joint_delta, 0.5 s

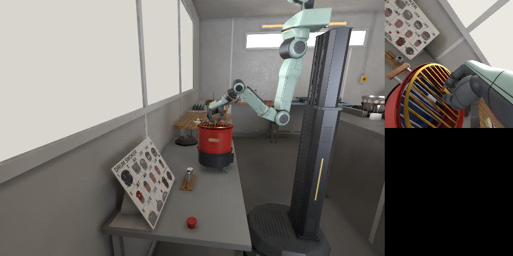R joints -20 0 131 -20 -94 3, 514 85 322, 6 -22 -97, 100 7 4, 6, tips 20 42 148, 31 67 150, 7 67 150, -13 51 67. Torso joints 740. Base. Camera 406 1312 597, 20 -95 -25, -98 -20 0

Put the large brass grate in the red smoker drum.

R516489497518517500494t504532487i496482492m500486492r500500500 B500500500
